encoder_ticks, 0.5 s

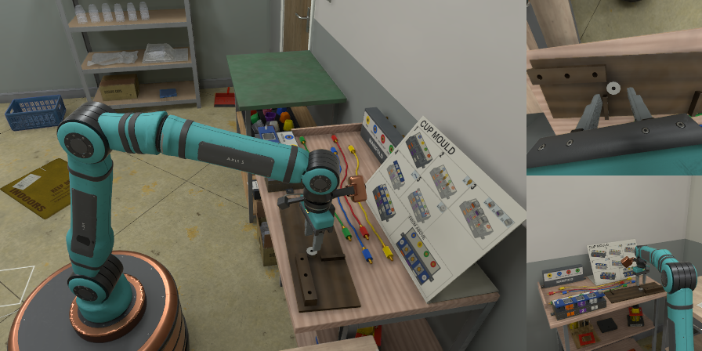R joints 3 11 90 0 80 -25, 765 -32 931, -1 0 -100, -37 93 0, 46. Camera 706 -725 1671, -8 79 -61, 99 10 0
2077,2170,3071,2049,2953,1768,46

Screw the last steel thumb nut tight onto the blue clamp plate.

2081,2172,3091,2049,2926,1717,46
